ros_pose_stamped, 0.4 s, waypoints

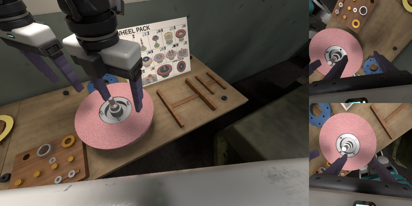R 342 68 228, -1 2 -100, -45 -89 -1, 96. L 436 257 226, -1 2 -100, 46 89 1, 96. Base. Head -5 54. Camera 142 -8 482, 58 -5 -81, -9 -100 0
right_pose: {position: {x: 0.3419, y: 0.0676, z: 0.2275}, orientation: {x: -0.973, y: 0.230, z: 0.007, w: 0.008}}
right_gripper: {position: 0.0963}
left_pose: {position: {x: 0.4364, y: 0.2567, z: 0.2265}, orientation: {x: -0.235, y: -0.972, z: -0.007, w: 0.007}}
left_gripper: {position: 0.0962}
base: {forward: 0.0000, left: 0.0000, turn_left: 0.000}
head: {pan: -0.095, tilt: 0.943}

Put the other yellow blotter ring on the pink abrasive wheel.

right_pose: {position: {x: 0.3421, y: 0.0696, z: 0.2275}, orientation: {x: -0.973, y: 0.229, z: 0.007, w: 0.007}}
left_pose: {position: {x: 0.4363, y: 0.2579, z: 0.2266}, orientation: {x: -0.231, y: -0.973, z: -0.007, w: 0.007}}
base: {forward: 0.0249, left: 0.0028, turn_left: 0.210}
head: {pan: -0.096, tilt: 0.943}
